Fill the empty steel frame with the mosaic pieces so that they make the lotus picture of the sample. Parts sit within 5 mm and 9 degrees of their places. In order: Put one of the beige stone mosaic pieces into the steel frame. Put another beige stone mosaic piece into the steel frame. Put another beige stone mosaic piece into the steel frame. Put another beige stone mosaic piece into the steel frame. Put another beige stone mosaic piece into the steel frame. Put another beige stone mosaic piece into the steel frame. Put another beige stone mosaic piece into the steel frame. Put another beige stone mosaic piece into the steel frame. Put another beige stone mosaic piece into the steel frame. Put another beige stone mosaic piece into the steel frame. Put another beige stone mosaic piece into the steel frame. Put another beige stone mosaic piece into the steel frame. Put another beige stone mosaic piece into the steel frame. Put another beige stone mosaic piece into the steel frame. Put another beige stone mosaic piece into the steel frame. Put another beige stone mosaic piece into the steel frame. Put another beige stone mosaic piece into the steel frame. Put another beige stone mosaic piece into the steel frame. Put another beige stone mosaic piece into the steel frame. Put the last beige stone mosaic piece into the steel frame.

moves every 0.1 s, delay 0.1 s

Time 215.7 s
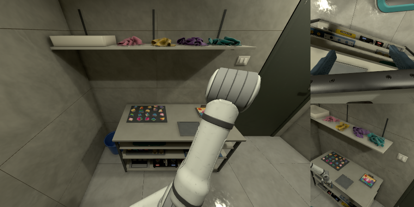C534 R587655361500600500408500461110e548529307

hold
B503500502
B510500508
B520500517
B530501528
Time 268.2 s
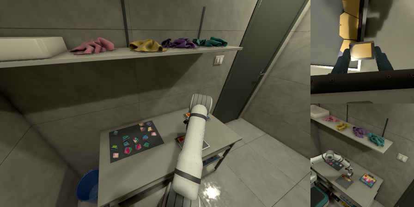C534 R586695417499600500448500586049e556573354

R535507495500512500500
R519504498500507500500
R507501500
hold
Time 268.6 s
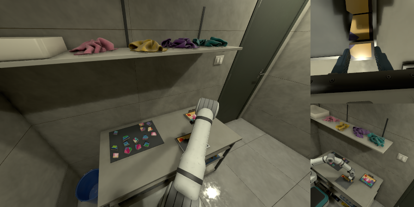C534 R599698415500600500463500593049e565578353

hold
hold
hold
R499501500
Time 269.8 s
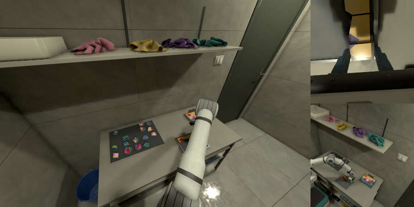C534 R599702415500600500462500593049e566580353

hold
R500501500500500500510
R500500500500500500506
hold
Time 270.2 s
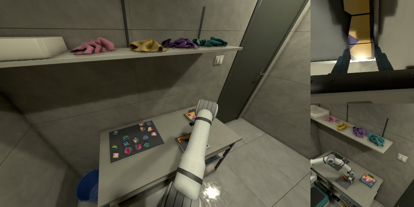C534 R599703415500600500462500593049e566582354

hold
R500500499
hold
hold
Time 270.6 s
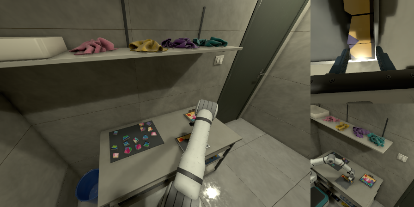C534 R599703415500600500462500593055e566582354

hold
hold
R499496500
R497492501
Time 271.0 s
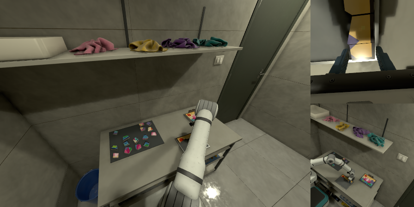C534 R599703415500600500462500593055e566582354

R486485502
R473481504500499500500
R457483506500498500500
R446489507500497500508
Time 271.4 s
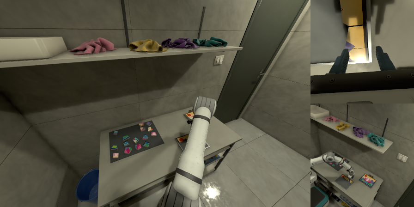C534 R591697416500600500461500592055e562576353

R439495509500497500500
R438498509500497500500
R438500509500497500500
R438500509
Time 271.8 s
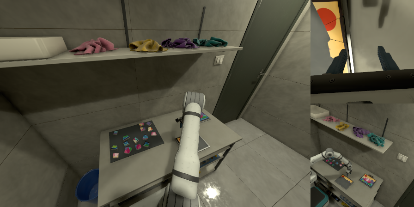C534 R565695420501600500457500590063e548570355

R438500509500498501500
R439500509500497501500
R439500509500497500500
R438500509500497500500
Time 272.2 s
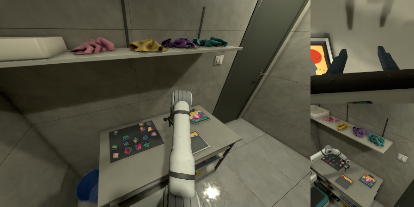C534 R539695424500600500454500589063e533569358

R438499509500497501500
R439499509500497501500
R438500508500497500500
R439500508500497500500
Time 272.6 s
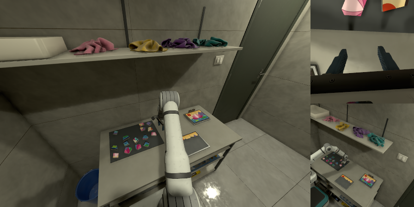C534 R513695428500600500450500587063e518571360

R443500508500497501500
R450501507500498501500
R466501505
R482501503500499500500
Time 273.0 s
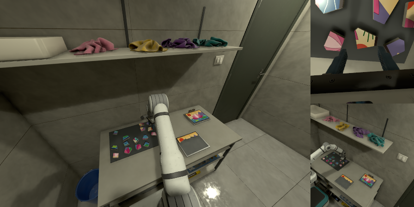C534 R490695431500600500447500585063e505576361

R494500501
hold
R500499500
hold
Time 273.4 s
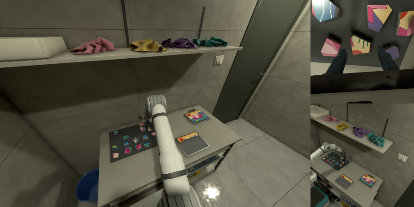C534 R487695431500600500446501584063e502577361

hold
hold
R500504500
R501508500500499500500
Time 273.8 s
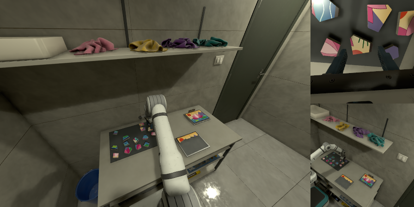C534 R487695432500600500447500584063e502577361

R501513500
R501516500
R500515499
R500510499
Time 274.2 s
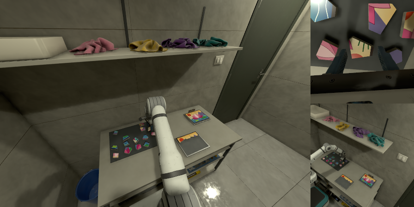C534 R487701432500600500446501584063e502581362

R500505500
R500503500
R500501500
hold
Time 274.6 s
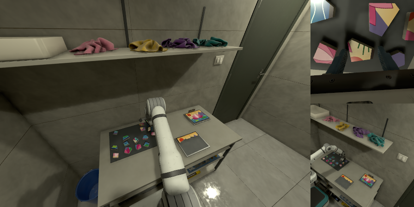C534 R487704431500600500446501584063e502583363

R500499500501500500484
hold
hold
hold
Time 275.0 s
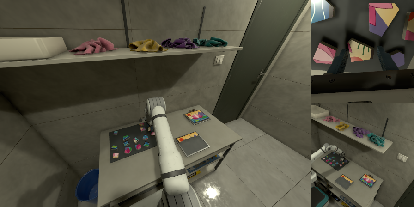C534 R487703432500600501446500584057e502582363

hold
R500500500500500501493
hold
R500500500500500500500
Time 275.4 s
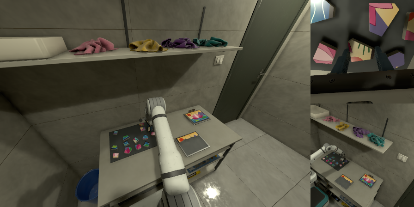C534 R487703432500600500446499584050e502582363

hold
hold
R500496500
R501492499500499500500
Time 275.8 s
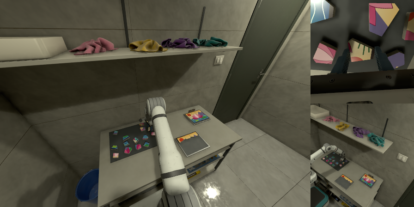C534 R487703432500600500446500584050e502582363

R506484496500496500500
R513480492500492500500
R528481484500484500500
R543488475499475500500
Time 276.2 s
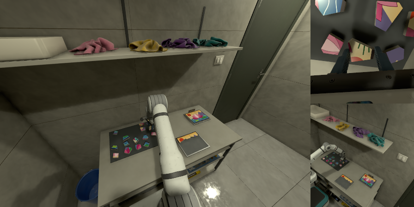C534 R491697429500600501438499579050e504577361

R553495469499469500500
R556499467500467500500
R557500466500466500500
R558499466500465499500
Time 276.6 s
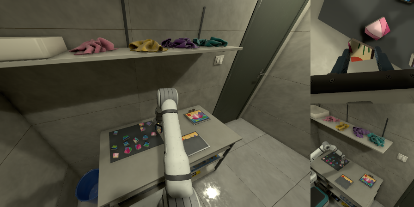C534 R513695416499600501410499544050e515565356

R558500466500465499500
R558500466500465499500
R558501466499465499500
R557503467499466499500
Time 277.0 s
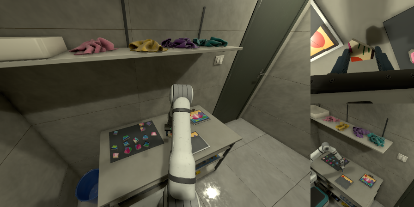C534 R538695401499600501400499494050e530558351

R553506469500468500500
R547508472500472500500
R532507481500480499500
R517504490500489499500
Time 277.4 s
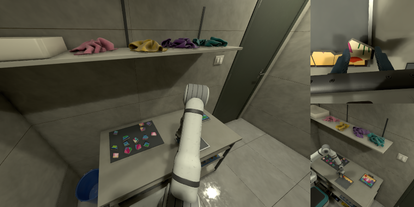C534 R559697389499600500412499452050e544556346

R506502496
R502501499499499500500
R500500501
hold
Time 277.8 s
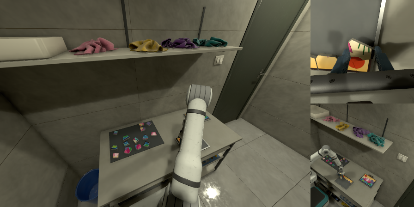C534 R562698387499600500415499447050e547557346

hold
R499500500
R499502500
R500504500
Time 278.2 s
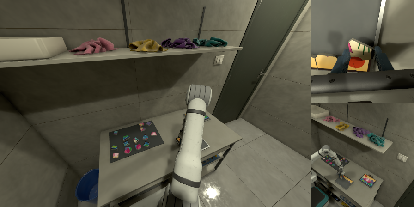C534 R561698387499600499415499447050e547557346

R500505501
R500505501
R499504501501499500500
R500504501
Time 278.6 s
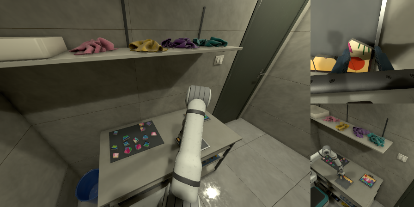C534 R561701387499600499415499447050e548558347

R500505500
R500505500
hold
R500501500500500500510
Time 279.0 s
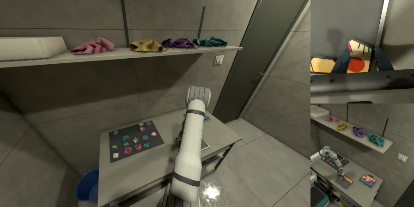C534 R561703388499600500416500446050e548560348

R500500500500500500507
hold
hold
hold
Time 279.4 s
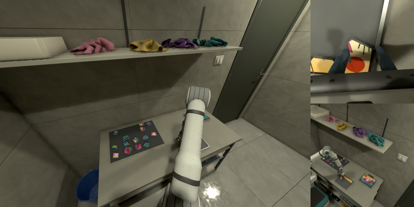C534 R561703388499600500416500446057e548560348

hold
hold
hold
R499497500
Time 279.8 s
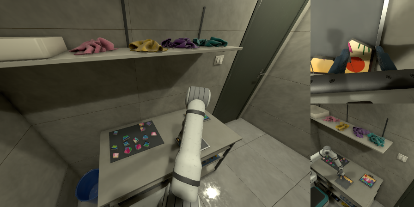C534 R561703388499600500416500446057e548560348

R497493501
R488485507
R477481514
R463483523
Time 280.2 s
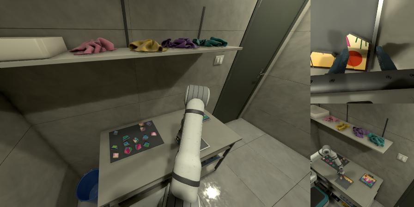C534 R558699390499600500416500446057e546558347

R453490528500500500504
R448495532
R446498533
R446500532
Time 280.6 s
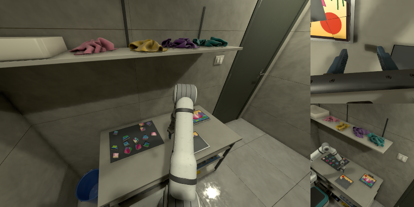C534 R538695402500600500416500446061e533557350

R446500532
R447500532
R447499533
R447499533
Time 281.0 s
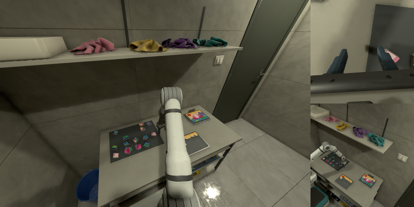C534 R515695416500600500416500446061e519563355

R447500532
R447500532500499500500
R447500532
R447499532
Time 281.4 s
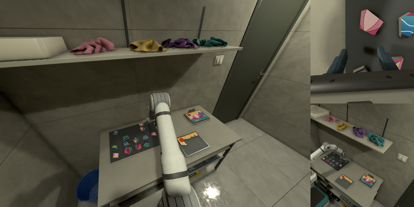C534 R492695430500600500416500445061e507573360

R447500532
R451500530
R457501526
R471500518
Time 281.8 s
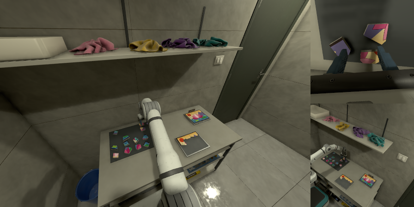C534 R471695443500600499416500445061e495590364

R484500510
R494499504
hold
hold
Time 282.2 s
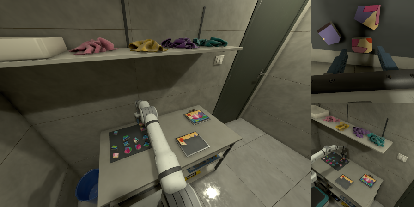C534 R464695447500600500416500445061e491600366

hold
hold
R501504501
R501509501
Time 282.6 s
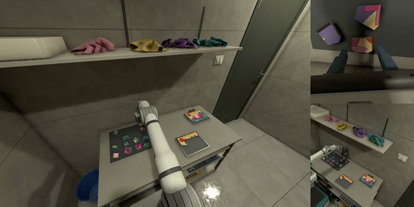C534 R464695447500600500416500445061e491599366

R500514501
R500515501
R500514501
R500511500
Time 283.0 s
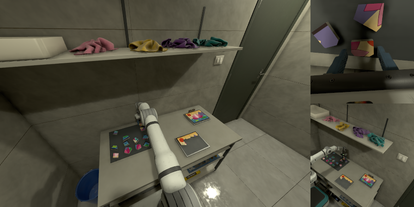C534 R465701448500600500416500445061e491604366

R500506500
hold
hold
R500500500500501500484
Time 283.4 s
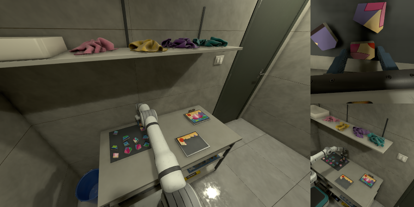C534 R465704448500600500416500445061e491606367

hold
R500500500500500500500
hold
hold
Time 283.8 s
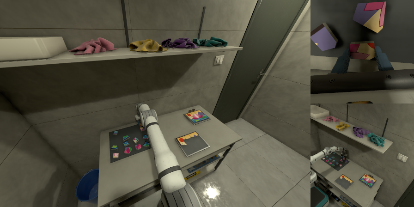C534 R465704448500600500416500446050e491607367

R500499499500500500493
R500499499500500500504
hold
hold
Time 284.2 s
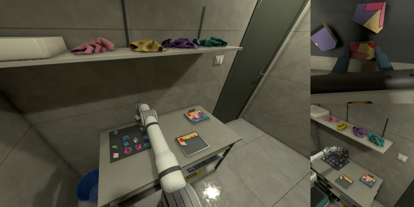C534 R465704448500600500416500446049e491606367

hold
hold
R501496500
R502492500
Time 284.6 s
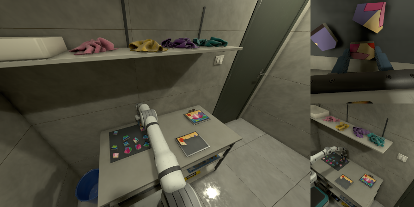C534 R465704447500600500416500446049e491606367

R506484497500502500500
R514479492500506500500
R531480484500513500500
R547488476500519500500
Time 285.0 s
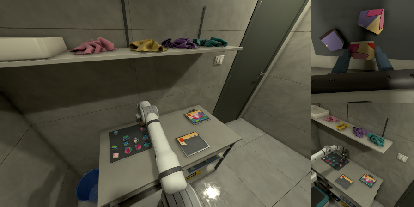C534 R469697445500600500413500451049e493598366

R557495471500523500500
R561498469500525500500
R562499468499526500500
R563500468499526500500
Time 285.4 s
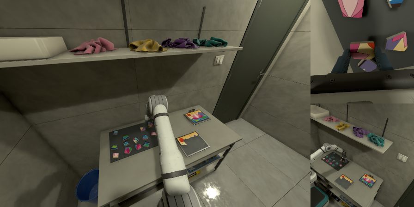C534 R493695433500600501401500484049e504578362

R563500469500525500500
R562500469500525499500
R562500468499526499500
R562500468499526500500
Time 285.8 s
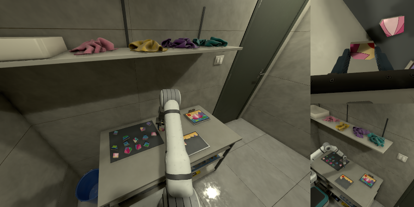C534 R520695420500600501402500522049e519567357

R563500469500525500500
R563500468500525500500
R562501468499526500500
R561502469499526499500
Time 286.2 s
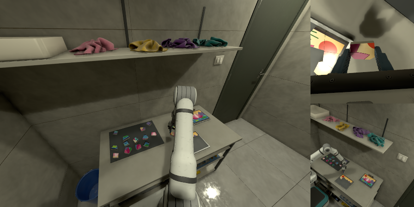C534 R547695406499600501418499557049e535561352

R558506471500523499500
R551508474500520499500
R535507483500514500500
R518505491500508500500
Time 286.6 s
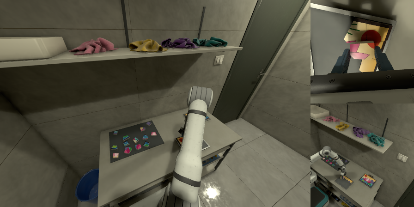C534 R569697394500600500441500580049e550559347

R506502496
hold
hold
hold
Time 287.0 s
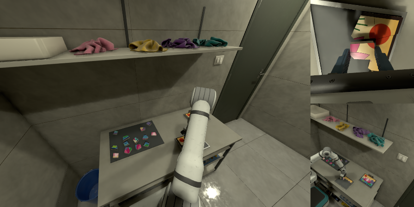C534 R572698392500600500444500583049e553560347

R500500501
hold
hold
R500501500
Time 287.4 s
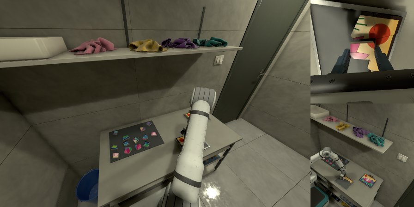C534 R572698393500600500444500583049e553560347

R500502500500501500500
R500504500
R500505500
R498505501
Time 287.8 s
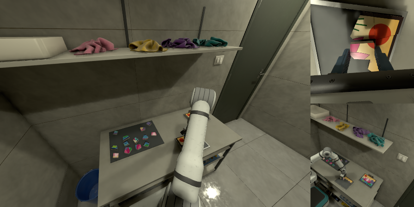C534 R572700393500600500445500583049e553561347

R497504502
R498503502
R499502501
R500501500
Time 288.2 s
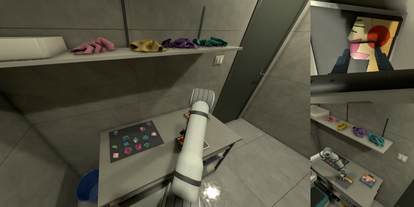C534 R572702393500600500445500583049e553562348

R500501500500500500510
R500500500500500500506
R500500500
hold
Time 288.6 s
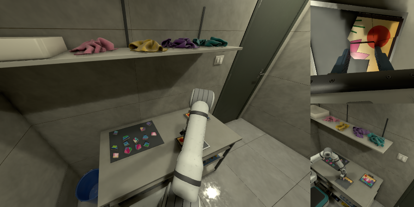C534 R572702393500600500445500583054e553563349

hold
hold
R500497500
R497493499500499500500
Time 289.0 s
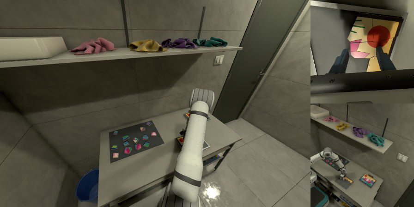C534 R572702393500600500445500583055e553563349

R487487497500494500500
R474483494500487500500
R457485491500478500500
R443491488499471500491
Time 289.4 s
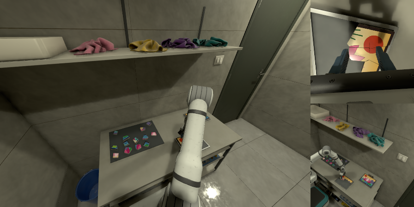C534 R564696392500600501434500575055e549558346

R435496486499468500500
R433499486500467500500
R433500486500466500500
R433500486500466500500
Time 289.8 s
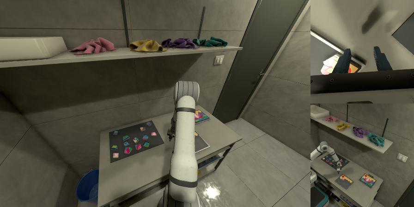C534 R536695386501600500407500536046e533552345

R433500486500466501500
R433500485500466501500
R433500485500466501500
R432500485499466500500
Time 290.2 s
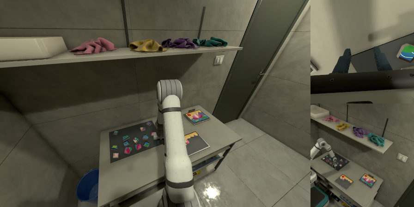C534 R508695380500600501401501486046e515550344

R432500486499467500500
R432500486500467501500
R433500486500466501500
R433500486500466501500
